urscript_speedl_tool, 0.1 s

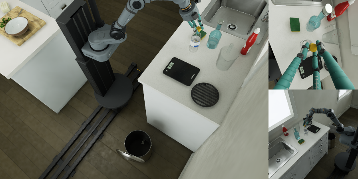R 326 966 942, 49 87 -2, 87 -49 -5, 32. Base. Camera 2110, -9 88 47, 100 10 0

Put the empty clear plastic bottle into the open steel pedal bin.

speedl(in_tool([-0.077, -0.088, -0.163, -0.03, -0.07, 0.15]), a=5)
rq_move(255)
set_base([0.000, 0.000, 0.00])
